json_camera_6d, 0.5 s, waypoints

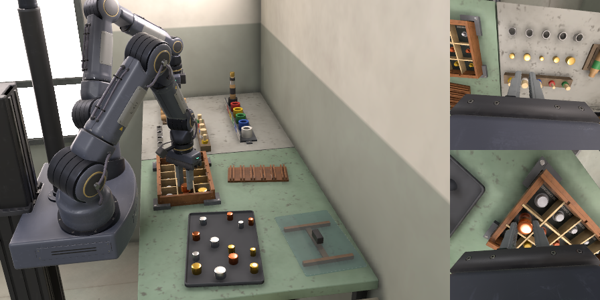R -128 109 1606, 3 90 43, -80 -24 56, 29. L -191 -183 1927, 3 90 43, -13 -42 90, 14. Base. Camera 840, -3 -90 -43
{"right": {"position": [-0.128, 0.109, 1.606], "rotation": [-0.605, 0.355, -0.713, -0.796, -0.238, 0.557], "gripper": 0.029}, "left": {"position": [-0.191, -0.183, 1.927], "rotation": [-0.991, 0.082, -0.109, -0.134, -0.422, 0.897], "gripper": 0.014}, "base": [0.000, 0.000, 0.000]}

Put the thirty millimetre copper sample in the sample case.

{"right": {"position": [-0.128, 0.119, 1.611], "rotation": [-0.605, 0.356, -0.713, -0.796, -0.238, 0.557], "gripper": 0.000}, "left": {"position": [-0.191, -0.183, 1.928], "rotation": [-0.991, 0.082, -0.110, -0.135, -0.423, 0.896], "gripper": 0.014}, "base": [0.000, 0.000, 0.000]}
